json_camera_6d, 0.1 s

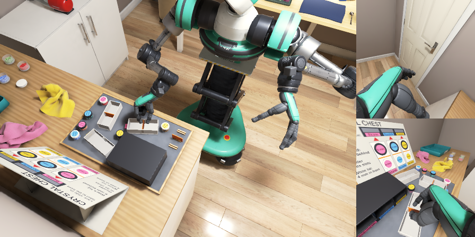R -146 10 1049, -1 89 46, -100 -5 7, 5, tips 15 33 124, 15 61 126, 7 43 74, -10 40 66, -22 39 59. L 288 44 775, -63 70 33, -66 -71 24, 96, tips 15 12 123, 21 -106 124, 4 -106 125, -13 -107 122, -28 -104 102. Base. Camera 976, 0 -53 -85
{"right": {"position": [-0.146, 0.010, 1.049], "rotation": [-0.085, 0.462, -0.883, -0.996, -0.051, 0.069], "gripper": 0.005, "thumb": [0.015, 0.033, 0.124], "index": [0.015, 0.061, 0.126], "middle": [0.007, 0.043, 0.074], "ring": [-0.010, 0.040, 0.066], "little": [-0.022, 0.039, 0.059]}, "left": {"position": [0.288, 0.044, 0.775], "rotation": [-0.405, 0.063, -0.912, -0.660, -0.710, 0.245], "gripper": 0.096, "thumb": [0.015, 0.012, 0.123], "index": [0.021, -0.106, 0.124], "middle": [0.004, -0.106, 0.125], "ring": [-0.013, -0.107, 0.122], "little": [-0.028, -0.104, 0.102]}, "base": [0.000, 0.000, 0.000]}

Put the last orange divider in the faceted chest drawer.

{"right": {"position": [-0.130, 0.015, 1.044], "rotation": [0.037, 0.552, -0.833, -0.999, 0.050, -0.011], "gripper": 0.005, "thumb": [0.015, 0.033, 0.124], "index": [0.015, 0.062, 0.126], "middle": [0.007, 0.043, 0.074], "ring": [-0.010, 0.040, 0.066], "little": [-0.021, 0.039, 0.059]}, "left": {"position": [0.288, 0.044, 0.775], "rotation": [-0.406, 0.063, -0.912, -0.660, -0.710, 0.245], "gripper": 0.096, "thumb": [0.015, 0.012, 0.123], "index": [0.021, -0.106, 0.124], "middle": [0.004, -0.106, 0.125], "ring": [-0.013, -0.107, 0.122], "little": [-0.028, -0.104, 0.102]}, "base": [0.000, 0.000, 0.000]}
